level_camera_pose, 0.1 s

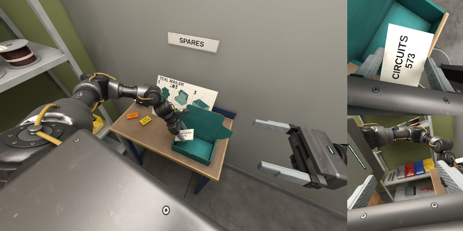R 199 260 137, -94 7 33, 34 11 94, 110. L 59 625 384, 52 83 -18, -17 -10 -98, 74. Base. Camera 772, 0 77 64, 100 0 0
R550565284406507533534511594110 L515656346552583482483490402074 B500500500

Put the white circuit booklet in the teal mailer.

L522655344541591492493495400071
